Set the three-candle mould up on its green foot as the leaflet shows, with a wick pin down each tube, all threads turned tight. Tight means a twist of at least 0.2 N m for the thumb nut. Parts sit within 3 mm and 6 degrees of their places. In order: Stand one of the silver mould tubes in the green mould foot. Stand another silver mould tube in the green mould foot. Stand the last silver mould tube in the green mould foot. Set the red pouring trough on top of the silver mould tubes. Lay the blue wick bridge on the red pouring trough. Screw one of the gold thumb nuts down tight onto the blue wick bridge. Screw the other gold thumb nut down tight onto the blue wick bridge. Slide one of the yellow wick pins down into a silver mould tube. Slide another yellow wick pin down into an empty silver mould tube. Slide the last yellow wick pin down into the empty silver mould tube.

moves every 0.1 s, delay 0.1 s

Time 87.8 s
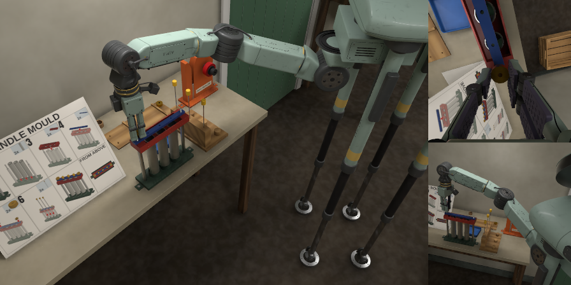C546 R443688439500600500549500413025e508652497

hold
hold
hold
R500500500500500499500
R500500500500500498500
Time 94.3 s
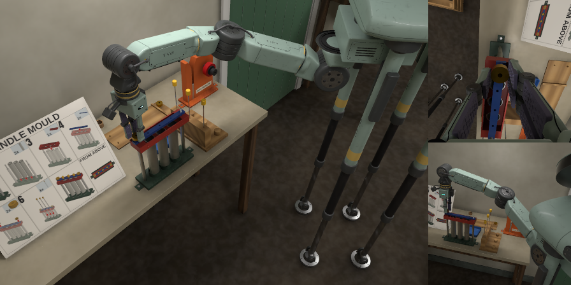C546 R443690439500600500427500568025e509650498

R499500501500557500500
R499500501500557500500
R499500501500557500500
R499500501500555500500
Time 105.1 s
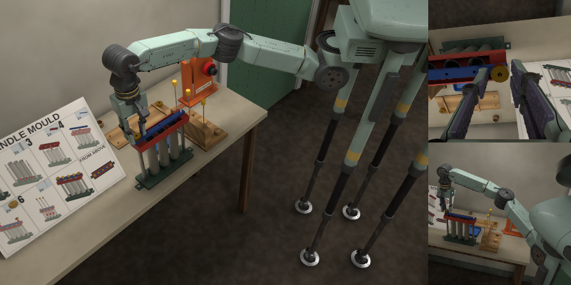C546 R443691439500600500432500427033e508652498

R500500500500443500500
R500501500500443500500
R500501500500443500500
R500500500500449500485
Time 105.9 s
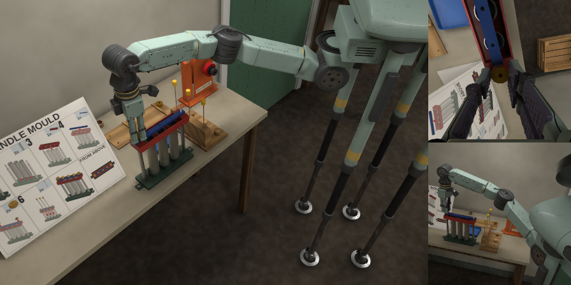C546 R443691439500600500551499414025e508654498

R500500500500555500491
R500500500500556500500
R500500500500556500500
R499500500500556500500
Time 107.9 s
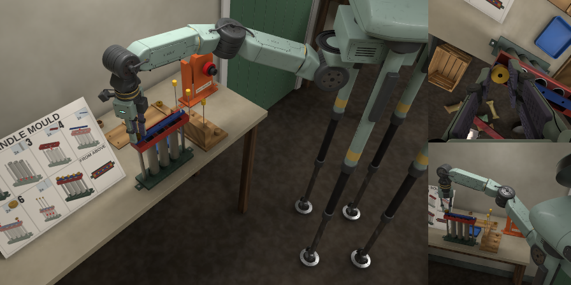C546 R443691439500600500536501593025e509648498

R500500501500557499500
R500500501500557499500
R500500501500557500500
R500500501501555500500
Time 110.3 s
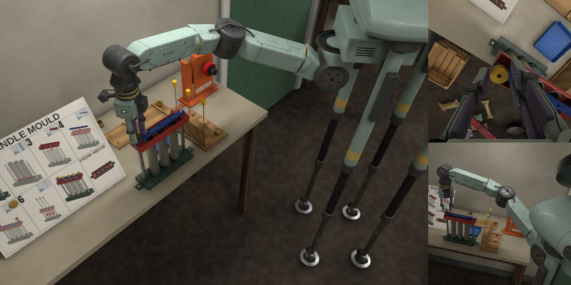C546 R443691439500600500498500600032e509649498

R500500500500444500500
R500500500500444500500
R500501500500443500500
R500501500500444500500
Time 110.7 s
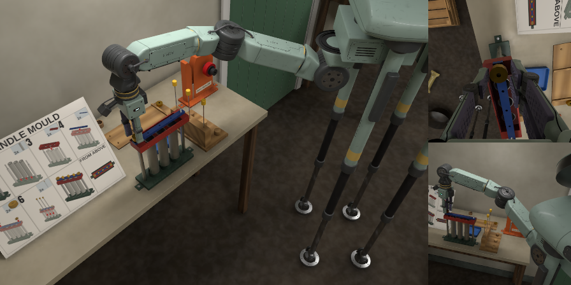C546 R443691439500600500432500574032e509650498

R500500500500443500500
R500500500500444500500
R500500500500444501500
R500500500500443501500
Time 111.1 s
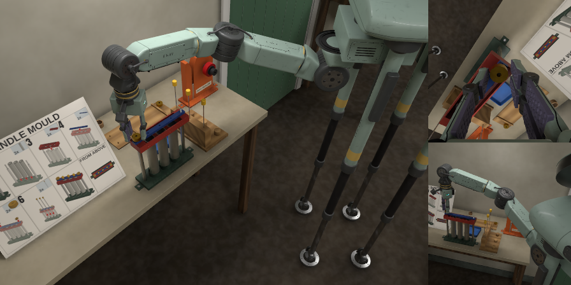C546 R443691439500600500400500501032e508652498

R500499500500445500500
R500500500500444500500
R500500500500444500500
R500500500500444500500
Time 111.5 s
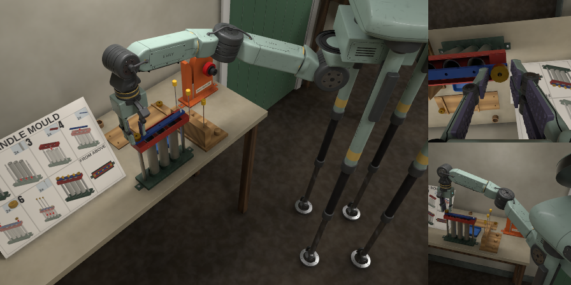C546 R443691439500600499432500427032e508652498

R500500500500444500500
R500501500501444500500
R500500500501444500500
R500500499500448500485
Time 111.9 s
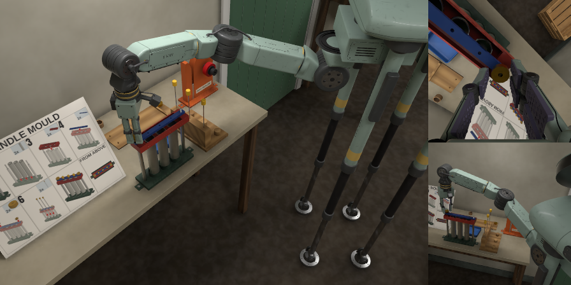C546 R443691439500600500508500400032e508653498

R500500500500470500500
R500500500500496500500
R500500501500525500500
R500500501500545500500
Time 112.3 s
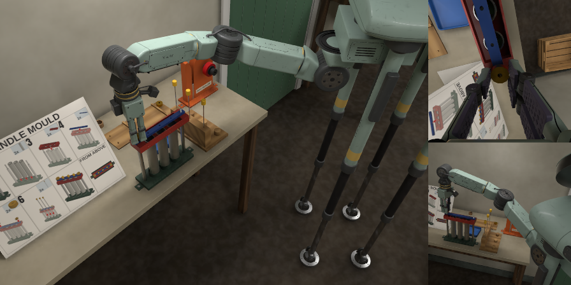C546 R443691439500600500550500414025e508654497

R500500500500554500500
R500500500500557500500
R500500500500555500500
R500500500500556500500
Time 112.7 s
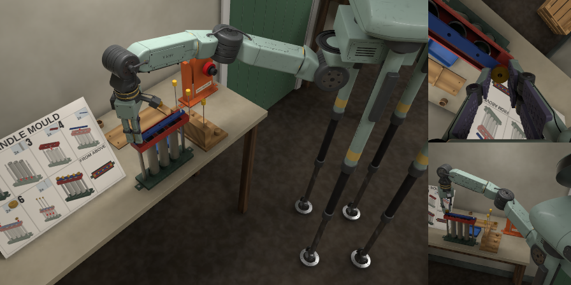C546 R443691439500600500479500402025e508653498

R500500500500556500500
R500500500500556500500
R500500500500557500500
R499500500500555500500
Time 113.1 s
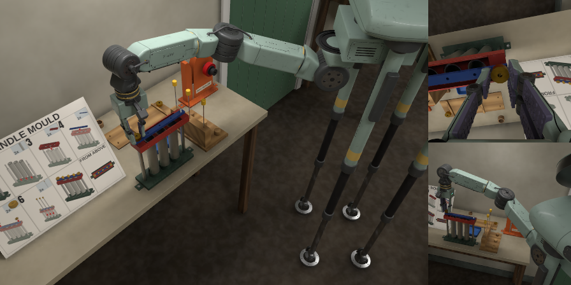C546 R443691439500600500414500449025e508652498

R499500500500556500500
R499500500500556500500
R499500500500556500500
R499500501500556500500
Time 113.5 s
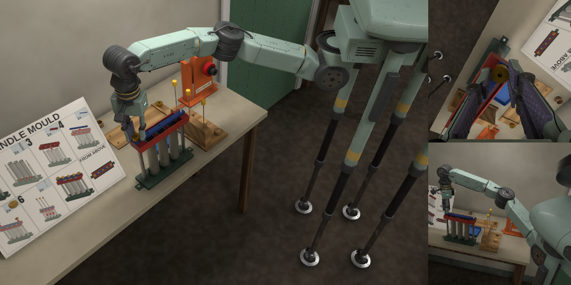C546 R443691439500600500404500528025e508651498

R499500501500556500500
R499500501500557500500
R499500501500556500500
R499500501500556500500
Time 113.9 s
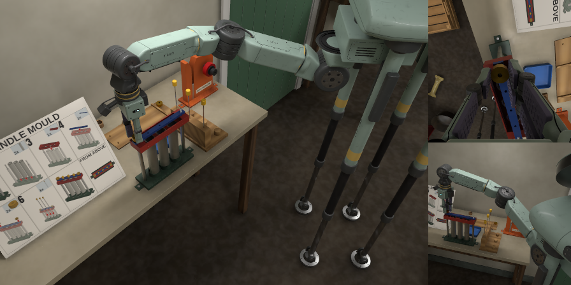C546 R443691439500600500456500590025e509650498

R499500501500557500500
R499500501500556500500
R499500501500557500500
R499500501500556500500
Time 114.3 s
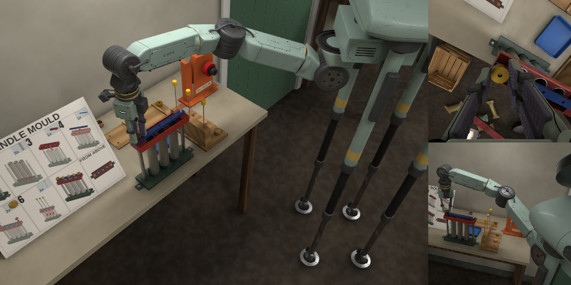C546 R443691439500600500536500593025e509648498

R499500502500556500500
R500500502500557500500
R500500502501556500500
R500500501501556500500
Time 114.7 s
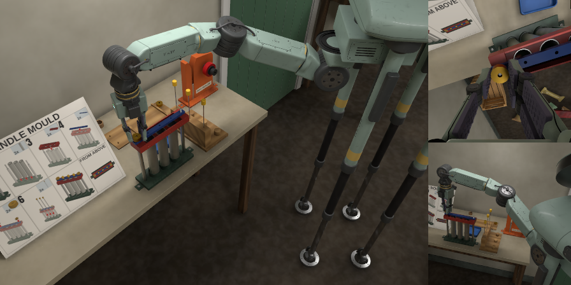C546 R443691439500600499593500536025e510647498

R500500501500556500500
R500500501500553500500
R500500501500534499500
hold
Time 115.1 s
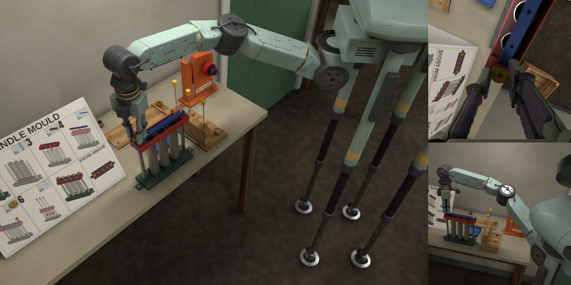C546 R443691439499600500591500458025e511645498

R500499501500502500500
hold
hold
R500499501500497500510
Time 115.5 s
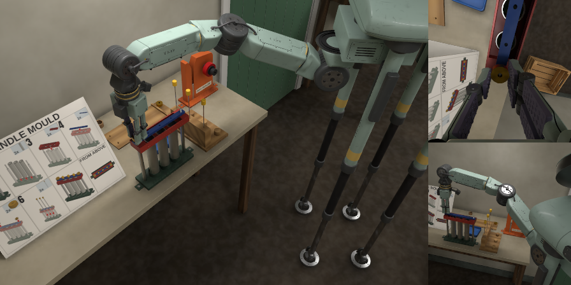C546 R443691439500600499585500448025e511645497

R500499501500491500507
R500500501501473500500
R500500500501454500500
R500500499500445500500
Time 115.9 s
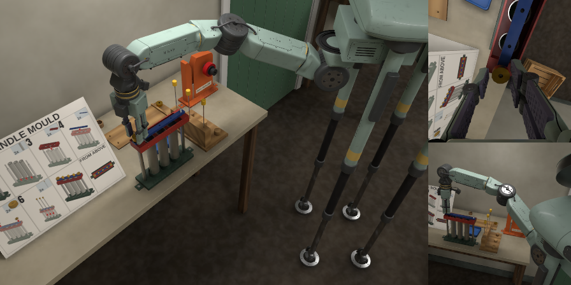C546 R443691439500600500593500464032e510645498

R500500499500444500500
R501501500500444500500
R500501500500444500500
R500500500500444500500
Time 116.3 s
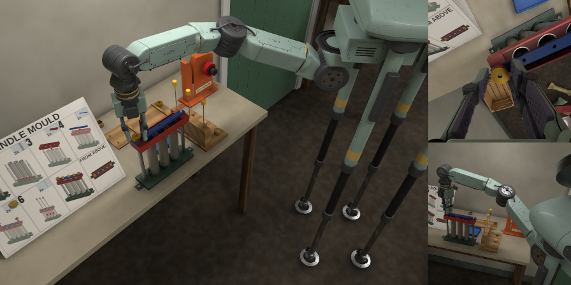C546 R443691439500600500590500543032e510647498

R500500500500445500500
R500500500500445500500
R500500500500444500500
R500500500500443500500
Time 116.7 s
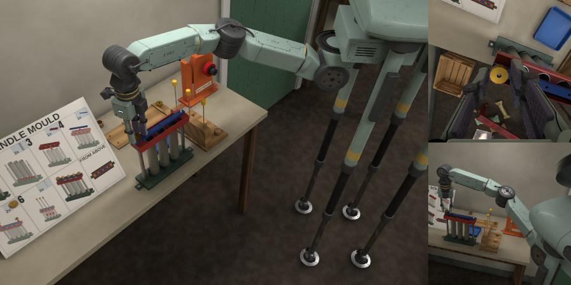C546 R443691439500600500530500595032e509649498

R500500500500444500500
R500500500500443500500
R500500500500443500500
R500500500500444500500
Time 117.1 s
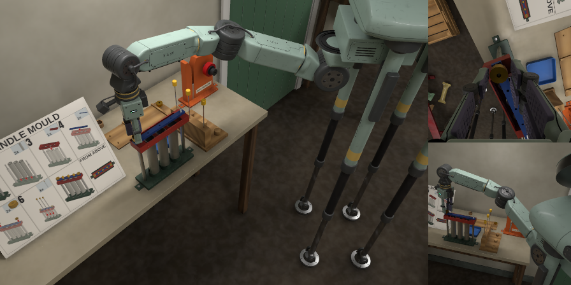C546 R443691439500600500449500586032e509650498

R500500500500444500500
R500500500500443500500
R500500500500443500500
R500500500500445500500
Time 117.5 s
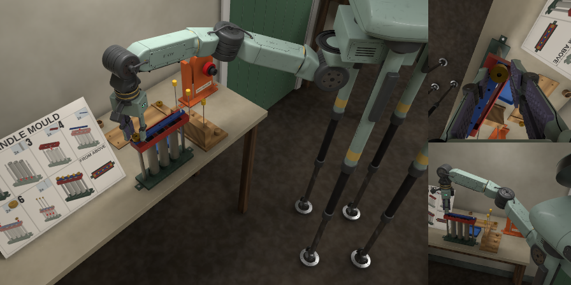C546 R443691439500600500401500510032e508652498

R500500500500445500500
R500500500500444500500
R500500500500444500500
R500500500500443500500
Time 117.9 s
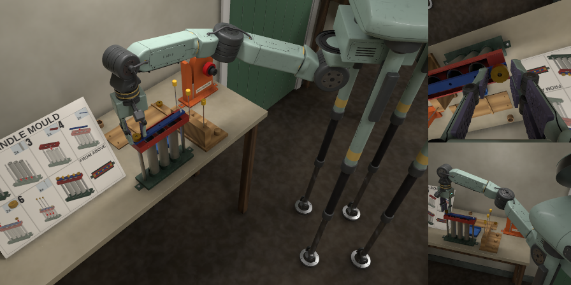C546 R443691439500600500418500443032e508652498

R500500500500445500500
R500500500500444500500
R500500500500444500500
R500500500500444500500
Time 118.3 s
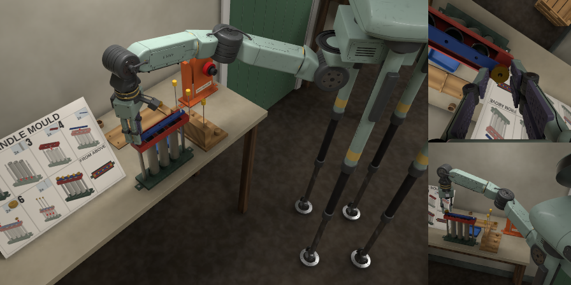C546 R443691439500600500487500401032e508653498

R500500500500449500480
R500500500500469500500
R500500500500496500500
R500500500500524500500
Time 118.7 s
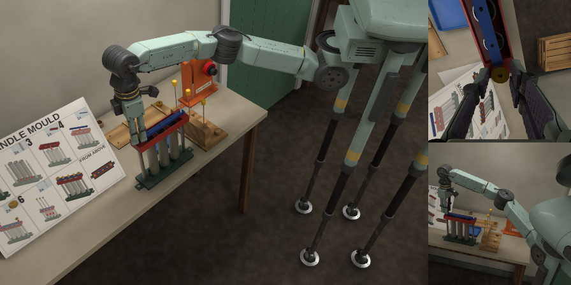C546 R443691439500600500552499415028e508654498

R499500500500544501500
R499500500500553500500
R499500500500555500500
R499500500500555500500
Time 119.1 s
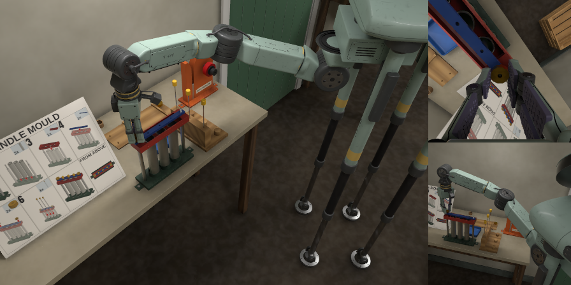C546 R443691439500600499503499400025e508653498

R499500500500556500500
R499500501501555500500
R499500501501555500500
R499500501500555500500
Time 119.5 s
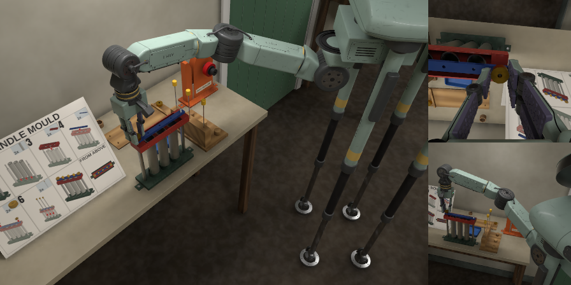C546 R443691439500600500430500428024e508652498

R499500501500552500500
R499500501500542500500
R499500501501529500500
R499500501501522500500
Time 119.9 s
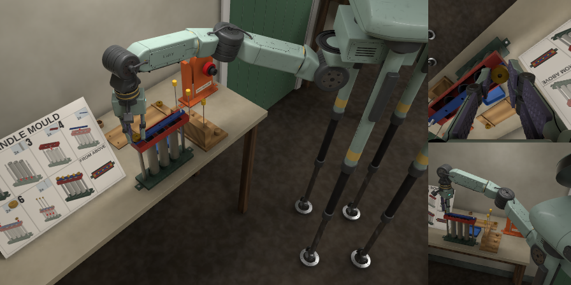C546 R443691439500600499400500493024e508652498

R499500501500521500500
R499500502500521501500
R500500502501521500500
R500500502501521500500
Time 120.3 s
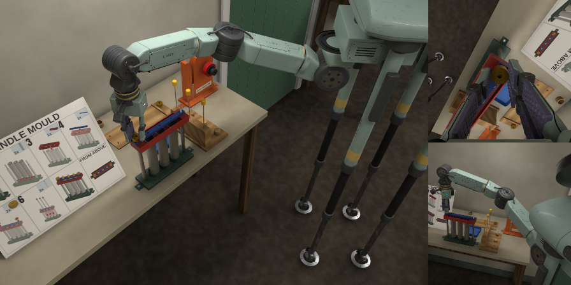C546 R443691438500600499403500523025e508651498

R500500502500520500500
R500500502500516500500
R500500500500498500500
hold
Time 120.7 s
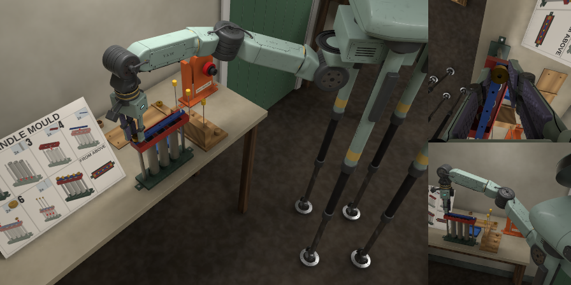C546 R443691439500600499412500548025e509651498

hold
hold
hold
R500500501500507500500
R500500501500516500500
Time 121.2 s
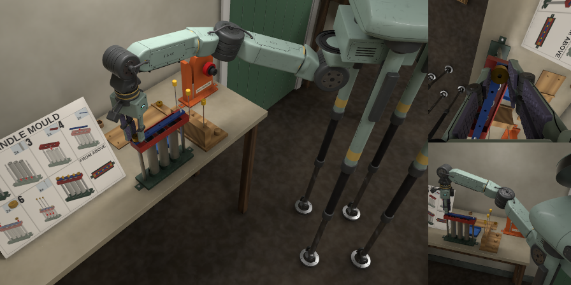C546 R443691438500600499410500543024e508651498

R500500501500520500500
R500500500500520500500
R500500500500514500500
hold
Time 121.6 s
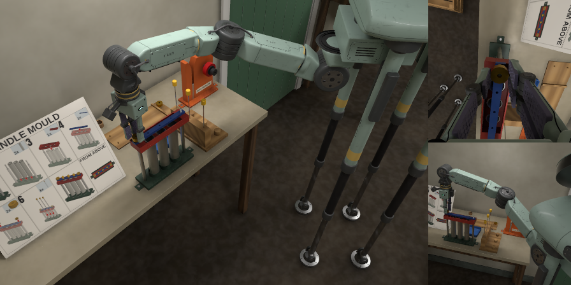C546 R443691439500600499422500563025e509650498

R499500499500501500500
hold
hold
R500500500500500500500
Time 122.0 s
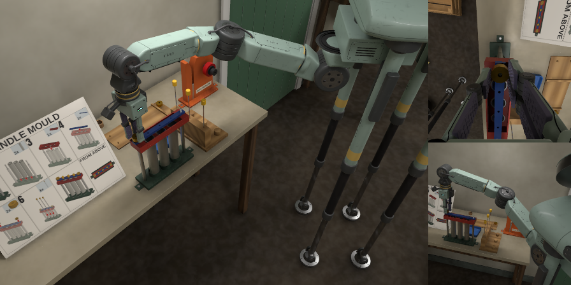C546 R443691439500600500426500567025e509650498

hold
hold
hold
R500500500500500500514
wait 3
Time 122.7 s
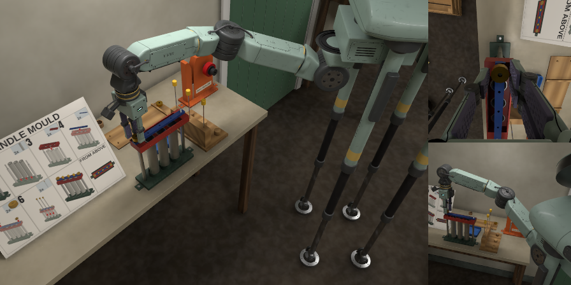C546 R443691439500600500426500567033e509650498

hold
hold
R499490500
R499480502500500501500
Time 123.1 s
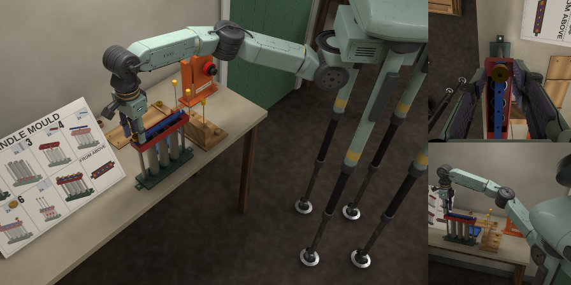C546 R443691439500600500426500567039e509650498

R500474511499498505500
R500474523499496509500
R499479533500494513500
R499487536500492515500
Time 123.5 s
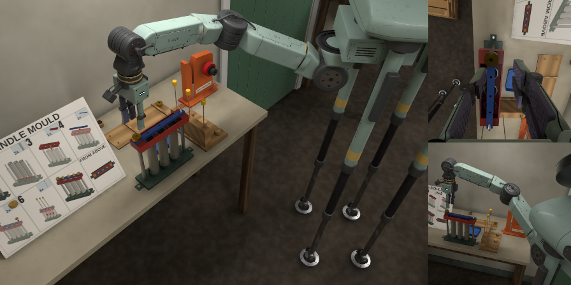C546 R443679447488599499423491563039e512643510

R500495535500491515500e513496556
R500498534501489514500e512507553
R500501532502489514500e513510548
R500503531503489514500e516508545
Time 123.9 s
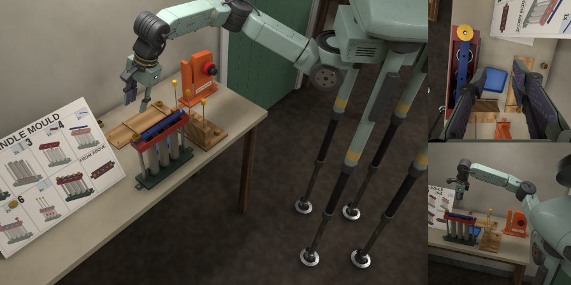C546 R443678460469595497418475552039e516643528

R500505532504489514500e519506543
R499506532504489514500
R499508532505489514500
R500509531505490514500
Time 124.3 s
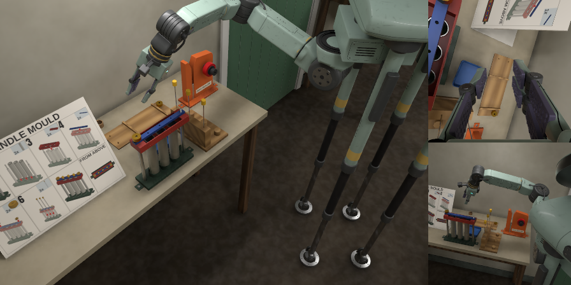C546 R442680474450586495419454537039e524646547

R500509531506490514500
R500511533507490513500
R500514538509489510500
R501517543510487506500
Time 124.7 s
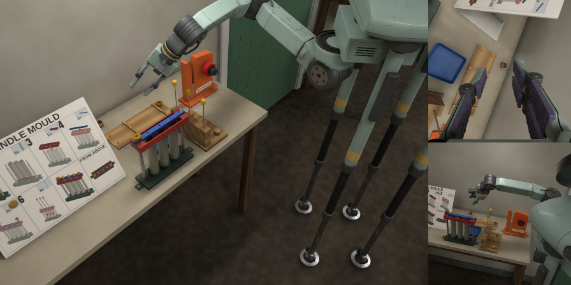C546 R442685488434575494426436519039e534650562

R501517544511487502500
R501517543512487498500
R502516538511488493500
R502514535510489489500
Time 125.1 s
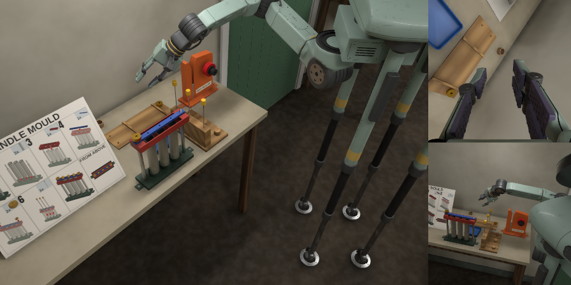C546 R443692506434575494425434494039e545655573

R501513533509490487500
R501513530508490487500
R502515529508490486500
R502517528507489486500
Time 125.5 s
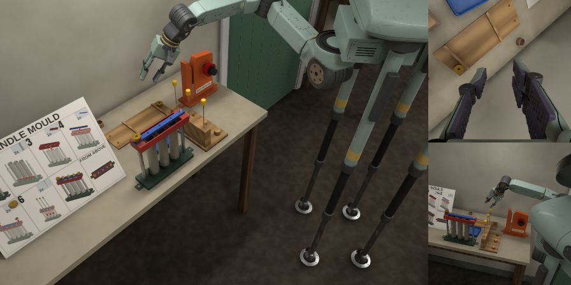C546 R443698520450586495417450474039e547655575

R502521525506489486500
R502524522506489486500
R501527518506489486500
R501530514505489486500
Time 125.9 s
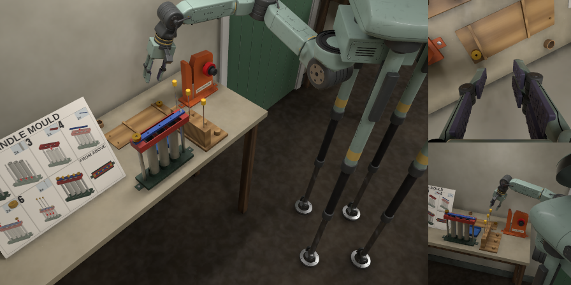C546 R444707530470595496415471456039e544657573

R502534511504490485500
R502537510503491484500
R501539506502493486500
R501541503502495489500
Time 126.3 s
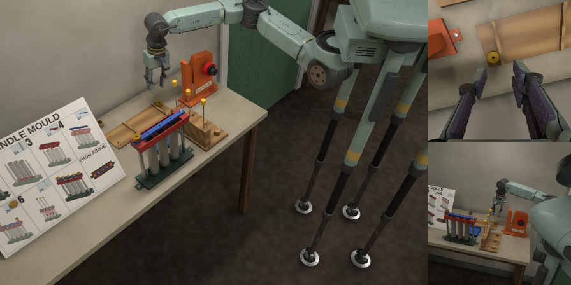C546 R445722535492600498418493443039e535663568

R501533501
R500523501501499498500
R500511501
hold
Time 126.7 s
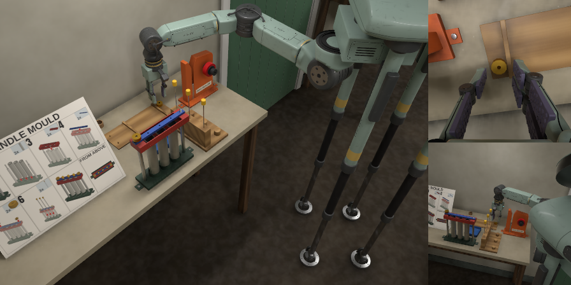C546 R445734535500600500420500440039e530669564

R500500499
hold
R500501500
R500508500
R501515500
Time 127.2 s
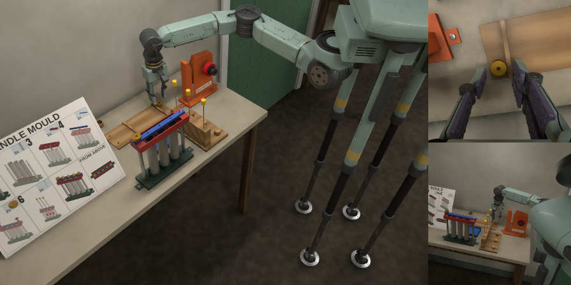C546 R445735535500600500420500440039e530670564

R501516500
R500512500
R500506500
R500502500
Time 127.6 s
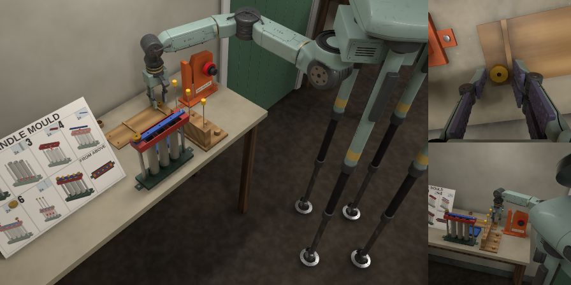C546 R445741535500600500420500440039e530673564

hold
R500499500500500501479
hold
R500500500
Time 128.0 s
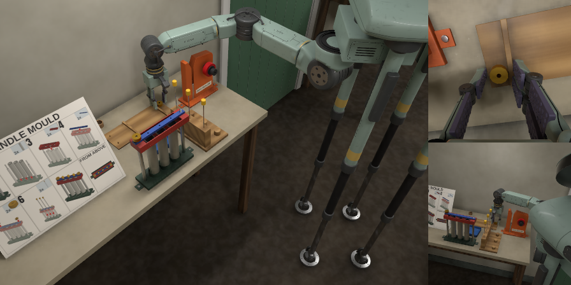C546 R445741535499600500420499440034e531673565

hold
hold
hold
R500500500500500500492
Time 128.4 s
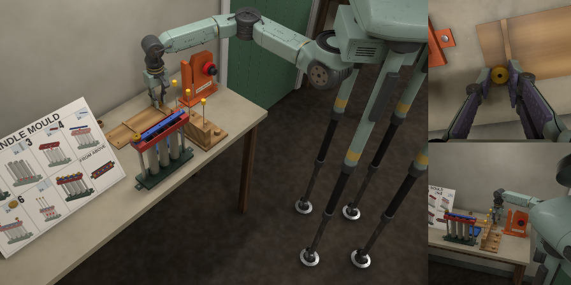C546 R445741535499600500420499440025e531673565

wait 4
R500491500
R500480500
R500466499500498500500
R500456497500495499500
